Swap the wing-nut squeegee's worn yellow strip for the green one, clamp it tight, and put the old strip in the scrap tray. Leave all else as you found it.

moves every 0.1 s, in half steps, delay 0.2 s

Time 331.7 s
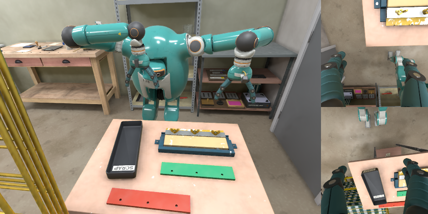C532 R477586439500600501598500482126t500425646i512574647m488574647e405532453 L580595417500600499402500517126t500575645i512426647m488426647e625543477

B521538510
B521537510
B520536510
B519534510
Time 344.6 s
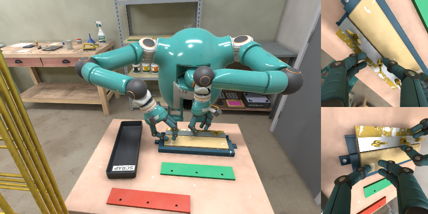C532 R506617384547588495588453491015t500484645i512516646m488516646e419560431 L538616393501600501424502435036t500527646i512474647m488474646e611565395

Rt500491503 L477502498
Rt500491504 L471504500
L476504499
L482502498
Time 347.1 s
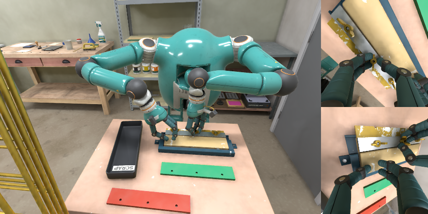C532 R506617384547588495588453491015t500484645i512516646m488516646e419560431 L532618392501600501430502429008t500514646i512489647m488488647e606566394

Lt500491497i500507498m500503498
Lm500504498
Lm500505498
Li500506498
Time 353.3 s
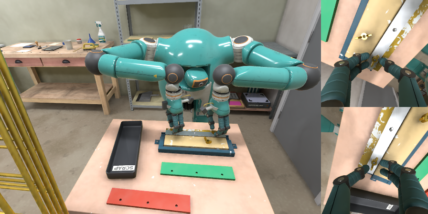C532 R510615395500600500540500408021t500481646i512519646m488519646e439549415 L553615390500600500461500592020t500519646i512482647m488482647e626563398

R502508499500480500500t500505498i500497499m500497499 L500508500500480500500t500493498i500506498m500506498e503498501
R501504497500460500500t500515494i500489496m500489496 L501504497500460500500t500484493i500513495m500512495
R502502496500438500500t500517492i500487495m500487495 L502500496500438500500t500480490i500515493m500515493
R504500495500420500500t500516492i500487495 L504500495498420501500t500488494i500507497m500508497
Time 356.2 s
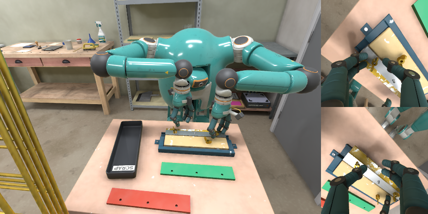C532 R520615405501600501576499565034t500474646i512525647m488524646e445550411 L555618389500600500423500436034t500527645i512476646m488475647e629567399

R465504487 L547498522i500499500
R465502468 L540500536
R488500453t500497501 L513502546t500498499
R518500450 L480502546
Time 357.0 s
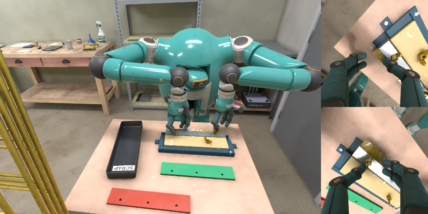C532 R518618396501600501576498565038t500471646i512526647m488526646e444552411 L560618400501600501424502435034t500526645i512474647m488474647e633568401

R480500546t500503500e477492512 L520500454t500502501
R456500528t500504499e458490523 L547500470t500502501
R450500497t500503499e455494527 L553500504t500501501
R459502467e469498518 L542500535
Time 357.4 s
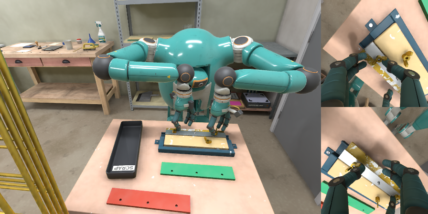C532 R521617404502600501576498566038t500471646i512526647m488526646e446552411 L557617392501600501424502436035t500526645i512474647m488474647e630567400

R488500448 L512500547
R520500449 L480502546t500498500
R548496471t500498501 L458498523e458498479
R556498502 L450500497
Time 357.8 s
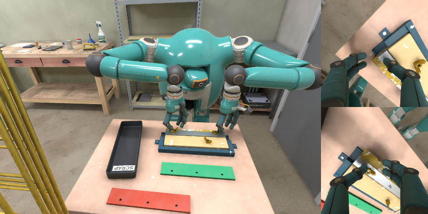C532 R513618399501600501576498565034t500475645i512526647m488526646e440551414 L564617397501600501424502435037t500529646i512474647m488474647e637567403

R538500533 L462500467
R512500552 L485500450t500502500
R480500546 L518500455
R455500527 L547500470t500502500
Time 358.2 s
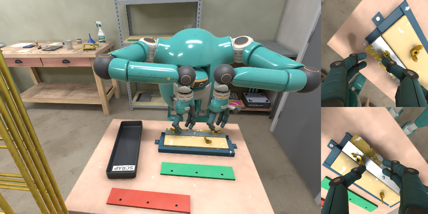C532 R522617399501600501576499565037t500471646i512526647m488526646e448552409 L556617397501600501424502435033t500525646i512474647m488474647e629567399

R450502497t500501499 L552500502
R459502467 L541500533
R489500450 L512500547
R520500449t500497501 L483502547t500498499
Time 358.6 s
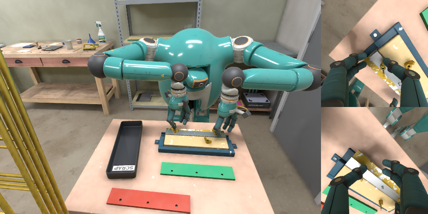C532 R515617404502600501576498566034t500475645i512526647m488526646e441551413 L562617391501600501424502435038t500529646i512474647m488474647e635566402

R546500472 L459500524
R555500505t500499501e549496476 L447500496t500498499
R539498534 L462500467
R511498550 L487500451t500501501
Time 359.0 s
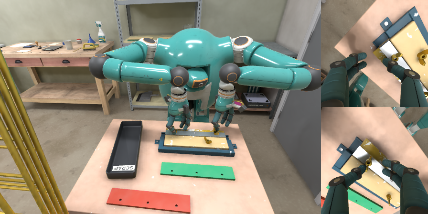C532 R518617396501600501576498565037t500472646i512526647m488526646e444552411 L560617400501600501424502435035t500526645i512474647m488474647e633567401

R480500546t500502499 L518500455t500502501
R457500525t500503499 L545500471t500502501
R451500494 L554500503
R459500467 L542500532
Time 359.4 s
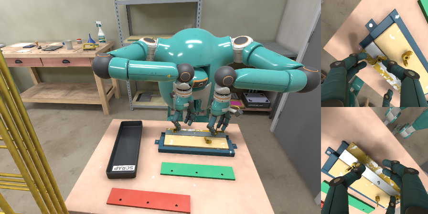C532 R521617404502600500576498566037t500472646i512526647m488526646e446551411 L557617392501600501424502436035t500526645i512474647m488474647e629567400

R488500453 L512500547t500499500
R520500449t500497501 L481500548
R545500471 L459500524t500498500
R556500502t500499500 L447500496
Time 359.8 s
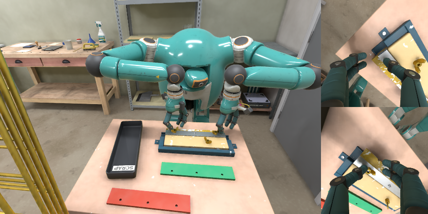C532 R513617399501600501576498565034t500475645i512526647m488526646e440551414 L564617397501600501424501435037t500529646i512474647m488474647e637566403

R539500534 L462500467
R512500552e504492500 L486500449
R482500545 L519500456
R457500525t500501500 L545500473t500501500
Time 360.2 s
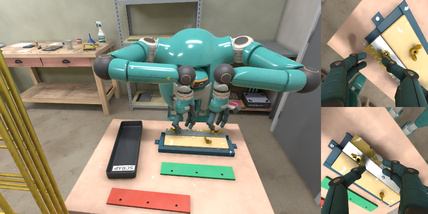C532 R522617399501600501576498565037t500471646i512526647m488526646e448552410 L556617397501600501424502435035t500526646i512474647m488474647e629567399

R451500494 L549500506
R461498466 L539498534
R488500455 L512500547
R513500458 L482500545
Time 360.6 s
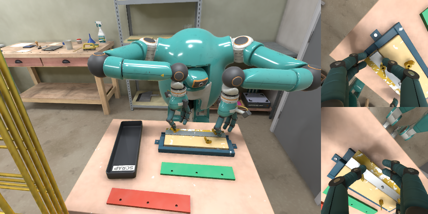C532 R515617404502600501576498565036t500473645i512526647m488526646e441551414 L563617392501600501424502435036t500527646i512474647m488474647e635566402

R528500473 L458500523
R528500489 L447500496
R511500498 L463500469
R492502498 L488500453
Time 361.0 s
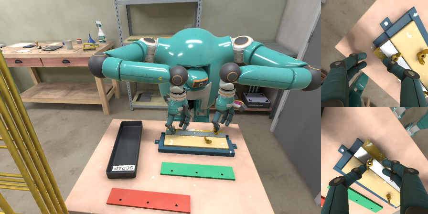C532 R516617396502600501576498565036t500473645i512526647m488526646e443552412 L560617400501600501424502435036t500527646i512474647m488474647e633567401

R477502498 L509500459
R473502499 L521500474
R476502499 L524500489
R481504500 L519500497
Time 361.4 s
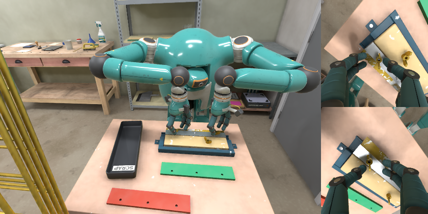C532 R515617395501600501576498565036t500473645i512526647m488526646e442552412 L556617392502600501424502435036t500528646i512474647m488474647e629567399

L506500498
L490502499
L478502500
L471502500
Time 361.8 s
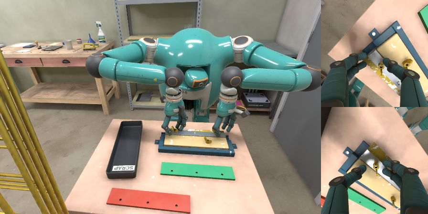C532 R512618395502600501576498565036t500473645i512526647m488526646e439552414 L560617390501600501424502435036t500528646i512474647m488474647e632566401

L476502499
L483502499
L490502499
hold
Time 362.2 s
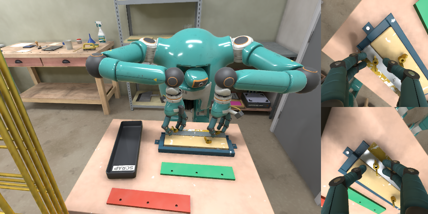C532 R512618395502600501576498565036t500473645i512526647m488526646e439552414 L555617390501600501424502435036t500528646i512474647m488474647e627567399

hold
hold
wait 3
R499500503t500505500i500494500m500495500 Lt500494500i500505500m500505500
R499500506 L503502501
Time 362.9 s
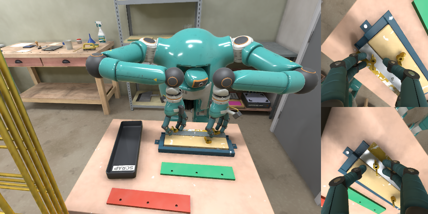C532 R512617395502600501576498565036t500473645i512526647m488526646e439552414 L553617390501600501424502435036t500528646i512474647m488474647e626567398

Rt500505500 Lt500494500i500505500m500505500
Rt500505500i500494500m500495500 Lt500494500i500505500m500505500
Rt500505500i500494500m500495500 Lt500494500i500505500m500505500
Rt500505500i500494500 Lt500494500i500505500m500505500
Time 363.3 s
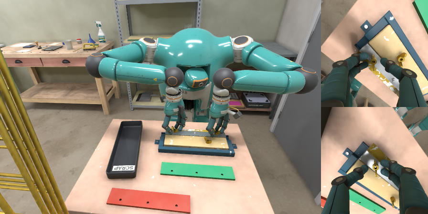C532 R511617396502600501576498565026t500478645i512521647m488521646e439552414 L554618390501600501424502435026t500522646i512479647m488479647e626567399

Rt500505500i500494500m500495500 Lt500494500i500505500m500505500
Rt500505500i500494500m500495500 Lt500494500i500505500m500505500
Rt500505500i500494500m500495500 Lt500494500i500505500m500505500
Rt500505500i500494499m500495500 Lt500499500i500505500m500505500
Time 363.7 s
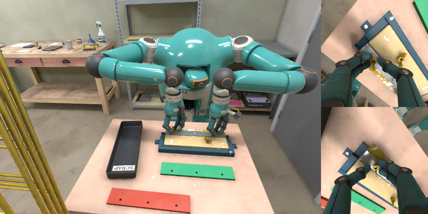C532 R511617396502600501576498565014t500484645i512514647m488516646e439552414 L554618390501600501424502435013t500515646i512484647m488484647e626567399

Rt500505500i500497499m500495500 Li500505500m500505500
Rt500501500m500499500 Lt500496498i500501499m500501499
Rt500503498i500496498m500498499 Lt500492497i500502498m500503498
Rt500507497i500493498m500496498 Lt500490496i500503498m500503498
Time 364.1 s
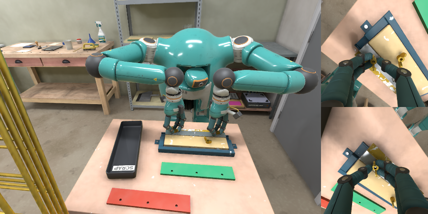C532 R511617396502600501576498565007t500487646i512510647m488512647e439552414 L554618390501600501424502435008t500514646i512489647m488488647e626567399

Rt500506497i500494498 Lm500505498
R500494500 L501496502t500492497
R500490500t500506498 L501490502t500492497m500506498
R500488500 L501488502t500491497i500504499m500507498
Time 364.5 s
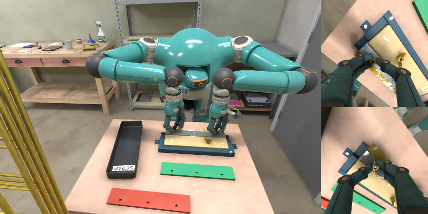C532 R511617396502600501576498565006t500488645i512510647m488512647e439552414 L554618390501600501424502435006t500511645i512489646m488488646e626567399

R500490500 L500488500m500507497
R500494500 Li500505498m500508497
hold
Lt500492496
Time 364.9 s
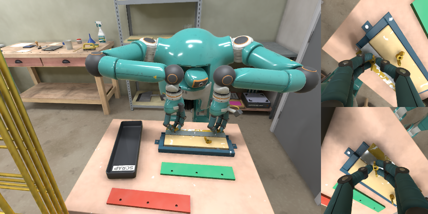C532 R511615396501600501576498565006t500488645i512510647m488512647e439551415 L554615390501600501424502435005t500510646i512489646m488487647e626566398

hold
R501498497
R497496492 L502496492500502500500
R492494484500502500500e503490501 L506494480
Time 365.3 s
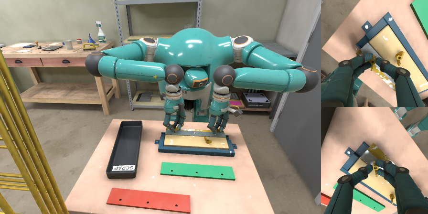C532 R511615396501600501576498565006t500488645i512510647m488512647e439551415 L554615390501600501424502435005t500510645i512489646m488487647e626566398

R483496463 L512494459500502500500
R476500449500504500500 L515500443500502500500
R478510455 L514510448500502500500
R485518467500502500500 L511518462500502500500
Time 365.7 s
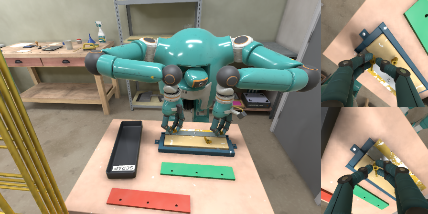C532 R509614390501600501576498564006t500488645i512510647m488512647e438549415 L556614384501600501423502436005t500510645i512489646m488487647e627565399

R495518484 L507518481
R498514497 L501514494
R500508500 L498508501
L498504501
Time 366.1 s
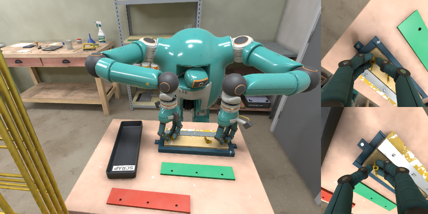C532 R506617384502600501577498563006t500488645i512510647m488512647e438552415 L558618377502600501422502437005t500510645i512489646m488487647e627566399

hold
Lm500509496
Rt500504498i500496498 Lt500494498i500503499m500507497
Rt500501500i500499500m500499500 Lt500498499i500501499m500502499
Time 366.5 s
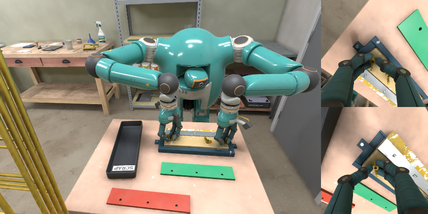C532 R506618384501600501577498563006t500488645i512510647m488512647e438552415 L557618377501600501422502437005t500510645i512489646m488487647e627567399

Rt500499500i500501500m500501500 Lt500501500i500499500m500499500
Rt500498500i500502500m500502500 Lt500502500i500498500m500498500
Rt500497500i500503500m500504500 Lt500504500i500497500m500497500
Rt500496500i500505500m500505500 Lt500505500i500496500m500496500
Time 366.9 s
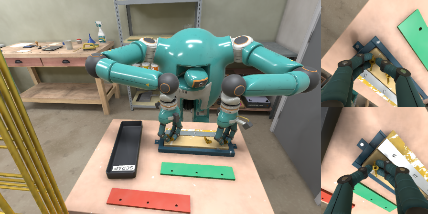C532 R506618384501600501577498563008t500487646i512511647m488512647e438552415 L557618377501600501422502437007t500510645i512488646m488485647e627567399

Rt500489500i500513500m500512500 Lt500516500i500488500m500488500
Rt500481500i500520500m500519500 Lt500527500i500480500m500477499
Rt500479500i500522500m500521500 Lt500534499i500479500m500470498
Rm500515500 Lt500531498m500484499
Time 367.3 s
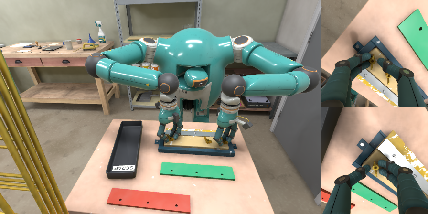C532 R506618384501600501577498563023t500480646i512518647m488520647e438552415 L557618377502600501422502437021t500518644i512481646m488479647e627567399

Ri500509499 Lt500522498m500495500
Lt500500501i500496500m500503501
Lt500490502
Lt500488502
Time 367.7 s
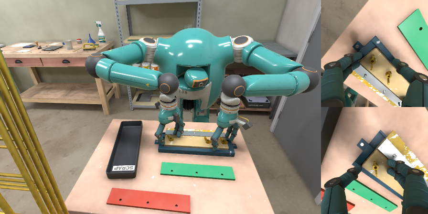C532 R506618384501600501577498563058t500462646i512537647m488537647e438552415 L557618377502600501422502437074t500552643i512463646m488459646e627567399

Lt500492501m500501500
Lm500501500
hold
hold
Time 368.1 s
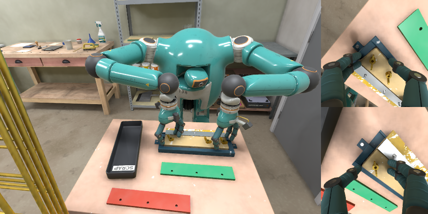C532 R506618384501600501577498563059t500461646i512538646m488538647e438552415 L557618377502600501422502437060t500539645i512462646m488462647e627567399

R500498500 L500498500
R500488500 L500488500
R498476501500502500500 L501474502501502502500
R498466508501512494500 L504464509498514508500
R499464517503524486500 L507462522495528515500
R497476525506540477500 L511478536494544523500
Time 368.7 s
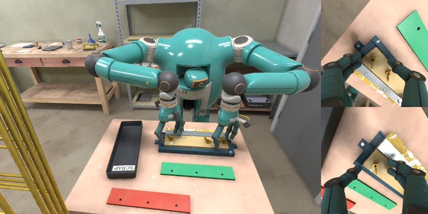C532 R506615384501600501578498563059t500461646i512538646m488538647e438551415 L557616377501600501422502438060t500539645i512462646m488462647e627565399

R495490532511556469500e443502544 L514494543492558532500
R495498537512562466500e437504553 L513502546492564536500e581514548
R496500538509562466500e436508560 L512502547492566536500
R496504534508556468500e444508560 L511502543493560533500
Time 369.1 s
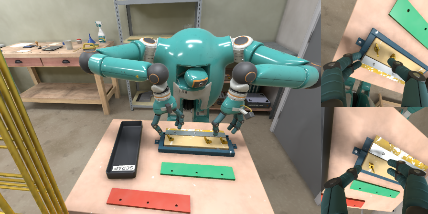C532 R506610389518598503591482537059t500461646i512538646m488538647e429550422 L559610384484599498407484466060t500539645i512462646m488462647e639565404

R496506527509548473500 L510504534494550528500
R498516516506528484500 L506516520496530517500
R500524507 L502524511500512507500
R501516502 L501516502
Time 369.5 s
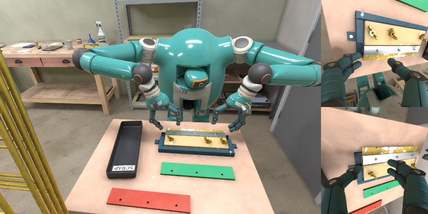C532 R506610397540591496591460495059t500461646i512538646m488538647e417551434 L561610393461592505409460509060t500539645i512462646m488462647e653568415

hold
hold
hold
hold
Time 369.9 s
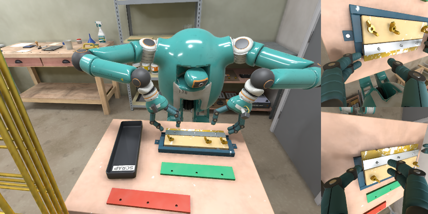C532 R506613398542591496590458491059t500461646i512538646m488538647e416553435 L561614395458591507411458514060t500539645i512462646m488462647e655571417

L500500500
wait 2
R502514499 L498514501
R502528499 L496526500
R503532501 L496532500
R504528500 L496528500
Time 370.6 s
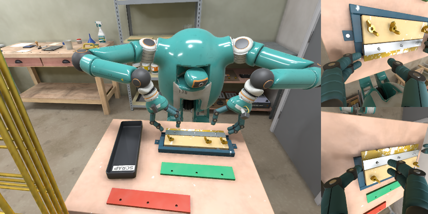C532 R506615397542591496590458491059t500461646i512538646m488538647e416553435 L561615395458591507411458514060t500539645i512462646m488462647e655571417

R504518500 L496516500
R504506500 L496506500
R507500500 L493500500
R509500499 L491500501
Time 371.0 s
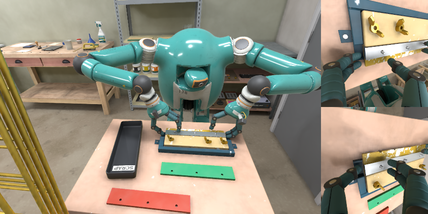C532 R507620397542591496590458491059t500462646i512538646m488538647e417557434 L560620395458591507411458514060t500539645i512462646m488462647e654574417

R511500498t500499500 L491500501
R509500499 L491500501
R509500499 L491500501
R507500500 Li500501501
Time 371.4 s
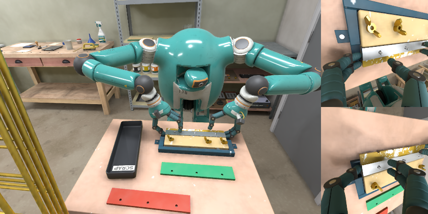C532 R508620397542591496590458491060t500461646i512538646m488538647e418557433 L558620395458591507410458514060t500539645i512462646m488462647e653575416

L496502500i500502501
Rt500503499 L496502500i500503501m500502500
Rt500504499 Li500504501
Lm500503500
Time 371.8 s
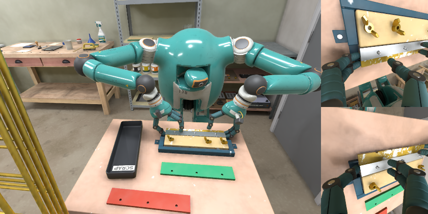C532 R509620397541591496590458491063t500458646i512538646m488538647e418557432 L557620395459591506410458514062t500539645i512459646m488460647e652575415

Rt500505500 Li500505501
L496502500501500502500
R504496500t500506500 L496498500i500505500m500504500
R504494500 L498496501i500506500
R504488500t500507500 L498490501
R506484501t500508500 L498486501i500507500
R506482501 L497482499m500504499
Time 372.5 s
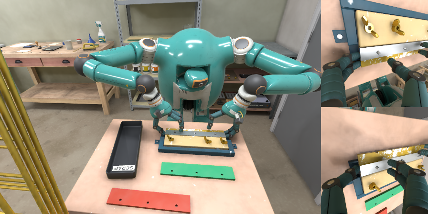C532 R509620397541591496590458491063t500458645i512538646m488538647e418557432 L557620395459591506410458514062t500539645i512460647m488461647e652575415

R504480500t500508500 L496480500i500508499
R504478500t500509500 L496480500m500504499
R503480501 L497480499m500504500
R504482500 L497482499i500508499
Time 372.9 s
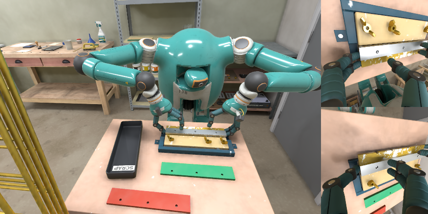C532 R509616397542591496590458491062t500459646i512538646m488538647e418555432 L557616395459591507410458514061t500539645i512460647m488461646e652573415

R504486500t500509499 L497488502
Li500509499m500505500
R504496500499500498500t500510499 L494496502
Li500510498
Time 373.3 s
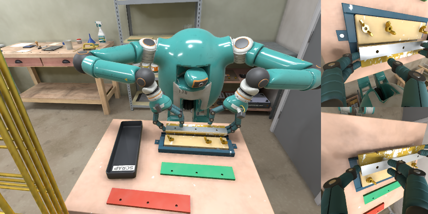C532 R509613397541591496590458491061t500459646i512538646m488538647e418554432 L558613395459591506410458514061t500539645i512460647m488461646e652571414

Rt500510498
hold
Li500510499m500506500
Rt500510499 Li500511499
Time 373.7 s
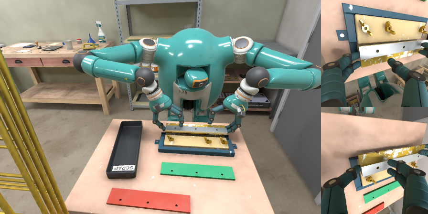C532 R509613397541591496591459491061t500460646i512538646m488538647e418554432 L558613395459591507410459514061t500539645i512460646m488461647e652571414

R507492500496500498500t500510499 L494492502497500502500
R507482503492500498500 L495484503492500503500
R494474502490500499500 L482476502489502505500
R471472495488500500500 L459474496488502503500i500511499
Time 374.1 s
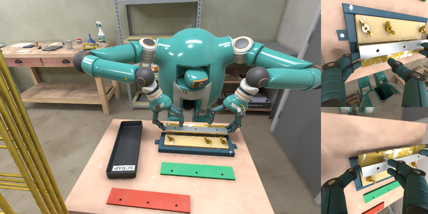C532 R509612397541591494591459491061t500460645i512538646m488538647e418553433 L558612395459591505410459514061t500539645i512461646m488461647e652570414

R442478488490500499500t500511499e465472553 L431478490489500502500
R418488484 L406488484i500512499m500506499
R406496480 L394496480
R404498476 L392500480
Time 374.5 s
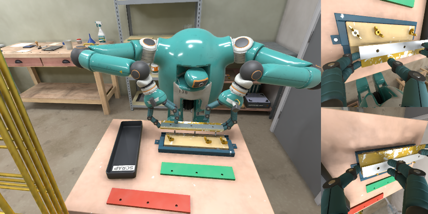C532 R502608396540591488591459494060t500460645i512538646m488538647e413549440 L551608394459591499410459517061t500539645i512461646m488462647e646570409

R404496476 L392496480
R403498479 L390496481
R403498479 L390496481
R403498479 L390496481
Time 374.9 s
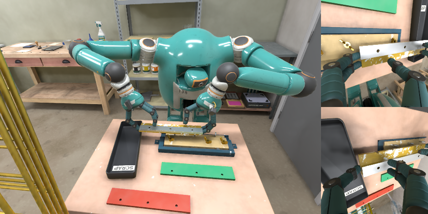C532 R480607391540591488591459494060t500461645i512538646m488538647e407546453 L529608389459591499410460517060t500539645i512462646m488463646e625572399

R402498478499498498500 L392496480m500504500
R405498478 L392498480
R410502479e497494509 L395502482500502504500
R419508481 L405508485
